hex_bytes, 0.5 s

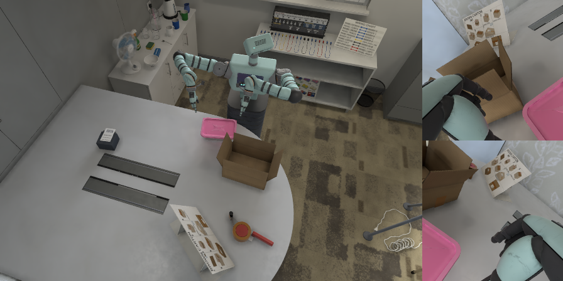R -122 1432 1280, 23 97 -3, -15 0 -99, 50, tips 13 -4 104, 13 79 107, 5 36 62. L 178 1431 1244, -22 98 2, 10 0 100, 52, tips 13 4 104, 13 -83 105, 5 -37 63. Base. Camera 2758, -1 82 57, 100 2 0

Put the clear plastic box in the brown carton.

7CA8139A980080080061B8008008008008008008008008007847FC99D8008008005CE800800800800800800800800800800800800
